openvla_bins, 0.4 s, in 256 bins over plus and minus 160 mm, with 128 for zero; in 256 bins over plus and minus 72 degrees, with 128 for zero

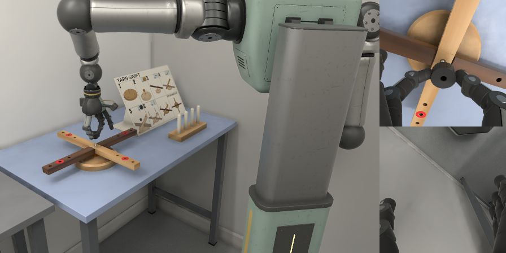R 442 27 1454, -5 92 40, -98 3 -18, 126, tips 0 -75 145, 23 74 147, 0 74 147, -23 74 147. L -359 24 1244, -5 92 40, -31 36 -88, 28, tips 0 24 144, 23 -78 145, 0 -21 146, -23 -89 140. Base. Camera 1477, 5 -92 -39

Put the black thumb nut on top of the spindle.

128 128 128 128 128 128 255 128 128 128 128 128 128 128 128 128 128 128 128 126 134 130 128 128 128 26 128 128 128 128 128 128 128 128 128 128 128 128 128 128 128
